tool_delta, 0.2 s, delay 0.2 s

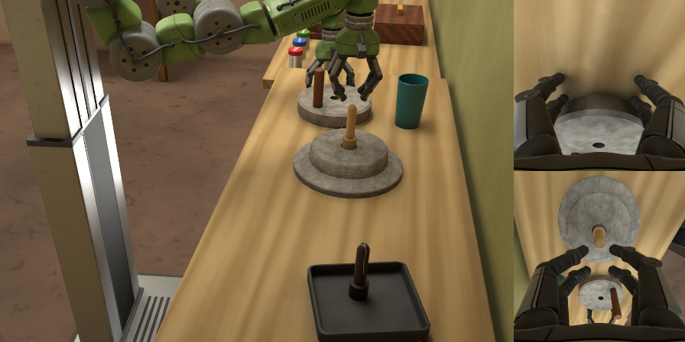R 210 523 1147, 0 100 0, -100 0 1, 29, tips 18 -23 147, 18 23 147, -18 22 146, -18 -22 147. L 212 694 1545, 0 99 -12, 100 0 -1, 101, tips 18 59 146, 18 -58 147, -18 -58 147, -18 59 147. Base. Camera 1646, -1 54 84, 100 1 0

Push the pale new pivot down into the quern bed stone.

R501500502500500500490t500505500i500494499m500496500r500505500 L500500500500500500501t500500500i500500500m500500500r500501500 B500500500
